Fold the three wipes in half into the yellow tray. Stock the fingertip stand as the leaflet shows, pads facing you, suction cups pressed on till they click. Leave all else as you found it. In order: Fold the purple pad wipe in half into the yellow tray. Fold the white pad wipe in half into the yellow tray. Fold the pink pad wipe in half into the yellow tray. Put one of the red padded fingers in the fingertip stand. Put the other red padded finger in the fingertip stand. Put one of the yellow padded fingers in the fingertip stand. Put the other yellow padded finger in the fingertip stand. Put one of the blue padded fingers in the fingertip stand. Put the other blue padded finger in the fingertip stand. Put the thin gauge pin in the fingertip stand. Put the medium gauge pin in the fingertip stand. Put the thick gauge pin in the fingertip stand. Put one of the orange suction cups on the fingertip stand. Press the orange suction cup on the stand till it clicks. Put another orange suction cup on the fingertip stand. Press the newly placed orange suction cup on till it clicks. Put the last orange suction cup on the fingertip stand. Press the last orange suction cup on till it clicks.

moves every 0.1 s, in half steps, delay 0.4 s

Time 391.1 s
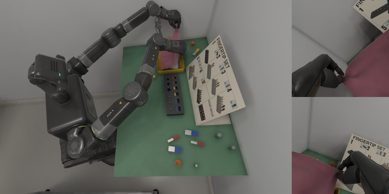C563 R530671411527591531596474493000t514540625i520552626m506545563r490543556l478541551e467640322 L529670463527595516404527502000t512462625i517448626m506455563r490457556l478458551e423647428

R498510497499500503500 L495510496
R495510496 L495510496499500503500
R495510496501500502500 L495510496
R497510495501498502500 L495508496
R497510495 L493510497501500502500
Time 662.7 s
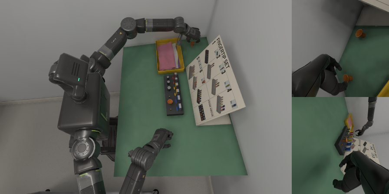C563 R502691281557582496507500600025t515519625i515575626m506543574r490540566l479540559e441656189 L558698455510590541403500524022t515479624i515427625m506457574r490460566l479461560e453643439

hold
hold
hold
hold
R498500501
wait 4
L498502501
L498506501
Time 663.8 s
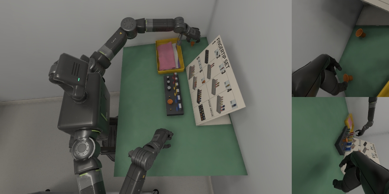C563 R502691281557582496507500600025t515519625i515575626m506543574r490540566l479540559e441656189 L558698456510590541403500524022t515479624i515427625m506457574r490460566l479461560e453643439

L498510501
L500510500
L498510501
L498510501e505500497
L498510501
L498510501
L498510501
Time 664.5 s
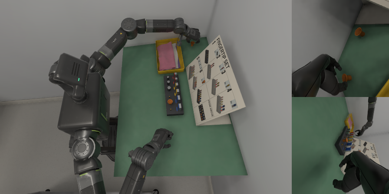C563 R502691281557582496507500600025t515519625i515575626m506543574r490540566l479540559e441656189 L558700456510590541403500524022t515479624i515427625m506457574r490460566l479461560e453644439

L498510501498500501500
L499508503
L499510503
L499510503
L500510504
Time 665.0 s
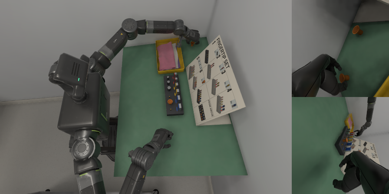C563 R502691281557582496507500600025t515519625i515575626m506543574r490540566l479540559e441656189 L558703456510590541403500524022t515479624i515427625m506457574r490460566l479461560e454645439

L500506507
L500506507
L500506507
L500506507
L500504507
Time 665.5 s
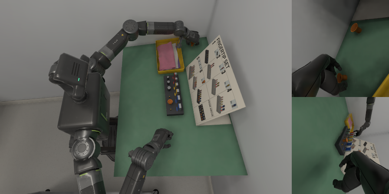C563 R502691281557582496507500600025t515519625i515575626m506543574r490540566l479540559e441656189 L559706457510591541403500524022t515479624i515427625m506457574r490460566l479461560e455647439

L500504507
L500502507
hold
hold
L499498498
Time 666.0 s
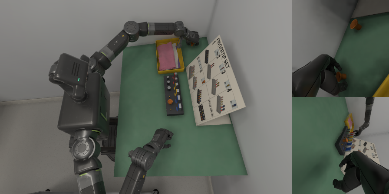C563 R502691281557582496507500600025t515519625i515575626m506543574r490540566l479540559e441656189 L559708459510591541403500524022t515479624i515427625m506457574r490460566l479461560e455648438

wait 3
Lt500494500i500504500
hold
Lt500495500
Lt500496500i499503500
Lt500496500i500503500
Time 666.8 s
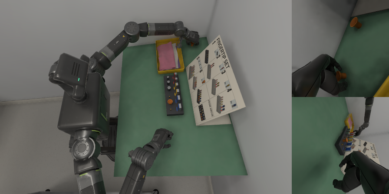C563 R502691281557582496507500600025t515519625i515575626m506543574r490540566l479540559e441656189 L559709460510591541403500524022t515479624i515427625m506457574r490460566l479461560e456649438

Lt500496500i500504500
Lt500496500i500504500
Lt500496500i500504500
Lt500496500i500504500
Lt500496500i500504500
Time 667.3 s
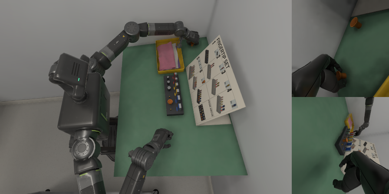C563 R502691281557582496507500600025t515519625i515575626m506543574r490540566l479540559e441656189 L559709460510591541403500524010t515470624i515433625m506457574r490460566l479461560e456649438

Lt500499500i500501500
Lt500495498i501505498m500500499r500500499l500500499
Lt500491497i501509497m500500497r500500497l501500497
Lt501489496i502510497
Lm500500497r500500497l501499497
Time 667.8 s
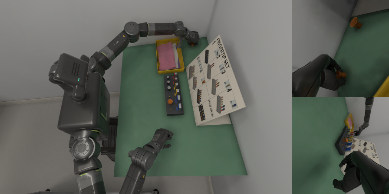C563 R502691281557582496507500600025t515519625i515575626m506543574r490540566l479540559e441656189 L559709460510591541403500524005t515467625i515437626m506457574r490460566l479461560e456649438

Lm500500497r500500497
Li501510497m500500497l501500498
Lm500500497r500500497l500500498
hold
Lm500500497r500499497l500500498
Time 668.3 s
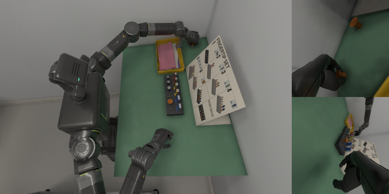C563 R502691281557582496507500600025t515519625i515575626m506543574r490540566l479540559e441656189 L559709460510591541403500524002t516464623i516438625m506456570r490460562l479460556e456649438

hold
Lm500500497r500499498l500499498
hold
hold
Lm500499499r500499499l500499499
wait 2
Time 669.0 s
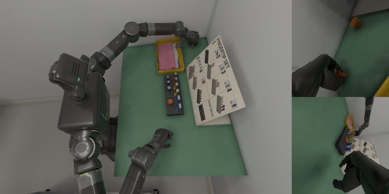C563 R502691281557582496507500600025t515519625i515575626m506543574r490540566l479540559e441656189 L559709460510591541403500524001t516464623i516439625m507456564r490459557l478460552e456649438

hold
L496480498
L492460495
L490442492
L486436488e482462509
L476438475500502500500
L461444463500504500500
L450460451500506500500
L441472444499508498500
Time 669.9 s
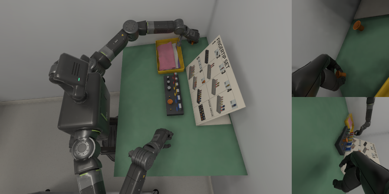C563 R502691281557582496507500600025t515519625i515575626m506543574r490540566l479540559e441656189 L558703459510591541403500524001t516464623i516439625m507455563r490458556l478459551e454646439

L439482441499508498500
L439484441500508500500
L441484440500508500500e454486520
L441486440500508500500
L441486440500508500500
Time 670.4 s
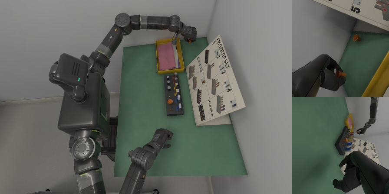C563 R502691281557582496507500600025t515519625i515575626m506543574r490540566l479540559e441657189 L550692450512591540404501527001t516464623i516439625m507455563r490458556l478459551e444638445

L441486440500508500500
L443484439499508498500
L443486436499508498500
L445488435499510498500
L447490434500510500500
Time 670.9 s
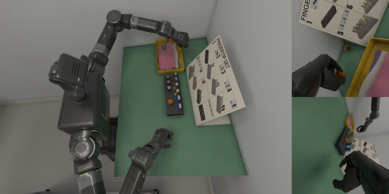C563 R502691281557582496507500600025t515519625i515575626m506543574r490540566l479540559e441657189 L536689436516590540406502534001t516464623i516439625m507455563r490458556l478459551e432636451

L450494432500512500500t501493498r499499500
L451494429500512500500e493492500
L452496428499512498500
L454496427499512498500
L455498429499512498500
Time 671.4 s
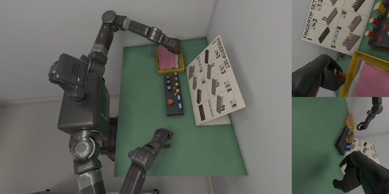C563 R502691281557582496507500600025t515519625i515575626m506543574r490540566l479540559e441657189 L523686420520590538409503541001t516464623i516439625m507455563r490458556l478459551e425637454

L455496429500512500500
L455496429500512500500
L456496426499512498500e517482490
L459498427499512498500e522478487
L462498425499512498500e532472479
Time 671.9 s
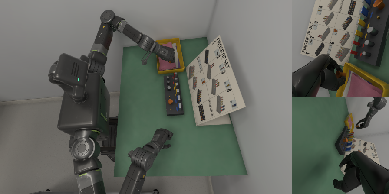C563 R502691281557582496507500600025t515519625i515575626m506543574r490540566l479540559e441657189 L512685403526590536413505550002t516464623i516439625m507455563r489457556l478459551e424636454

L468500423499510498500e544472472
L473502420499510498500
L481502418500508500500
L488504417500508500500
L495504417500508500500
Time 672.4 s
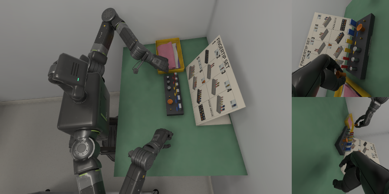C563 R502691281557582496507500600025t515519625i515575626m506543574r490540566l479540559e441656189 L502685385530589533419506558002t516464623i516439625m507455563r489457556l478459551e429632451

L499504417499506498500
L502504417499506498500e570474430
L502504417499506498500e566476423
L503504419499506498500e560480425
R498498501 L502506422499506498500
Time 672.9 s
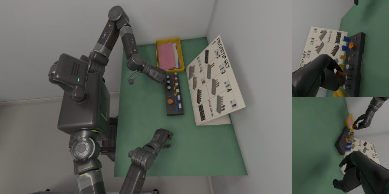C563 R502691281557582496507500600025t515519625i515575626m506543574r490540566l479540559e441657189 L498686363533589531424506564002t516464623i516439625m507455563r489457556l478459551e448624438

L503506426
L503506431499504498500
L508510439499504498500
L511516449
L515524463500502500500e527510459
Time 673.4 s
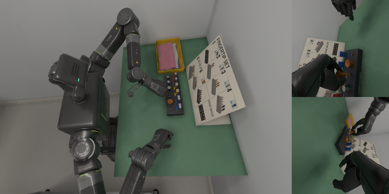C563 R502692281557582496507500600025t515519625i515575626m506543574r490540566l479540559e441657189 L500687345535589529426507567002t516464623i516439625m507455563r489457556l478459551e460620423

L519526473
L519526482
L515522486
L513520490
L510514494
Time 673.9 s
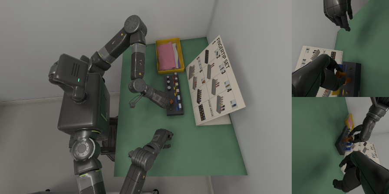C563 R502691281557582496507500600025t515519625i515575626m506543574r490540566l479540559e441657189 L502691331536589528428507569002t516464623i516439625m507455563r489457556l478459551e469622409

L504508495
hold
Lt499491497
hold
hold
